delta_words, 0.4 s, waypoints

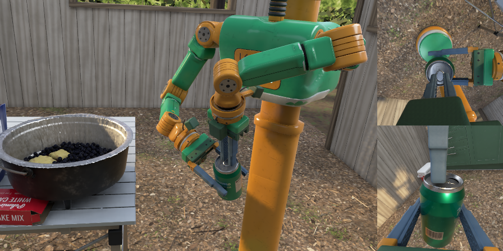R 130 422 710, 72 38 -57, -69 43 -58, 64. L 111 352 694, 14 91 38, -71 -18 69, 12. Camera 508, 2 37 93, 100 -5 0

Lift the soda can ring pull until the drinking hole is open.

R away 1 tipaway 0 close 9 L left 1 up 1 near 1 tipaway 2 cw 1 tipright 2 close 12
